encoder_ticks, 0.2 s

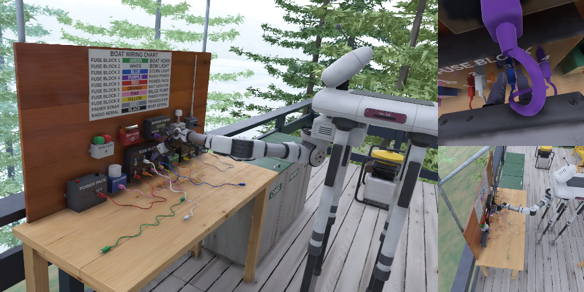R joints -57 96 99 75 100 41 -25, 974 202 129, 70 -1 -71, -2 -100 0, 20. Torso joints 613. Base. Camera -51 1485 732, 44 -85 -30, -87 -49 11
1402,3139,3169,2905,3184,2517,1760,20,613,0,0,2048

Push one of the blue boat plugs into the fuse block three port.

1397,3141,3170,2915,3187,2517,1754,28,613,0,0,2048
